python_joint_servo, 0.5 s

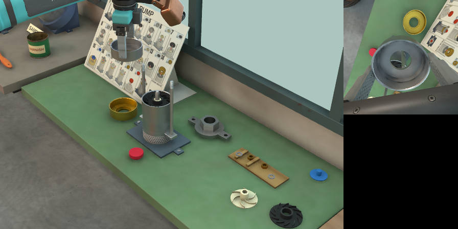R joints 6 15 68 0 97 40, 795 -75 1085, 0 1 -100, 72 69 0, 90. Camera 85 -1229 1779, 50 66 -57, 80 -60 0
arm.servo_j([0.103, 0.258, 1.194, 0.005, 1.689, 0.701])
arm.gripper.move(0.090)

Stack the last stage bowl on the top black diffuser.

arm.servo_j([0.225, 0.346, 1.113, 0.002, 1.682, 0.579])
arm.gripper.move(0.082)
